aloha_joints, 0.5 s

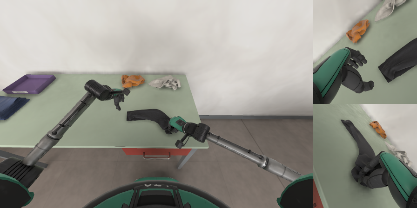R joints 17 50 -54 114 19 -34 29, 404 -87 817, 16 14 -98, 78 58 22, 0, tips 14 39 124, 22 51 126, 3 51 127, -13 47 122, -28 49 109. L joints 23 38 -26 113 24 -80 35, 500 206 939, -1 0 -100, -100 0 1, 52, tips 15 -13 124, 21 -80 125, 4 -81 125, -13 -81 121, -28 -83 110. Torso joints 334. Base. Head 0 46. Camera 99 0 1389, 67 0 -75, 0 -100 0
[0.401, 0.665, -0.458, 1.966, 0.427, -1.392, 0.603, 0.55, 0.015, -0.013, 0.124, 0.021, -0.080, 0.125, 0.004, -0.081, 0.125, -0.013, -0.081, 0.121, -0.028, -0.083, 0.110, 0.293, 0.876, -0.943, 1.985, 0.336, -0.586, 0.502, 0.00, 0.014, 0.039, 0.124, 0.022, 0.051, 0.126, 0.003, 0.051, 0.127, -0.013, 0.047, 0.122, -0.028, 0.049, 0.109, 0.334, 0.000, 0.000, 0.000, -0.001, 0.799]

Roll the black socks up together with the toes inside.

[0.400, 0.665, -0.458, 1.967, 0.428, -1.392, 0.603, 0.55, 0.015, -0.012, 0.124, 0.021, -0.080, 0.125, 0.004, -0.081, 0.125, -0.013, -0.081, 0.122, -0.028, -0.083, 0.110, 0.387, 0.865, -0.973, 2.001, 0.448, -0.732, 0.458, 0.00, 0.022, 0.083, 0.098, 0.018, 0.025, 0.112, 0.005, 0.035, 0.118, -0.013, 0.048, 0.122, -0.028, 0.049, 0.109, 0.334, 0.000, 0.000, 0.000, 0.000, 0.799]
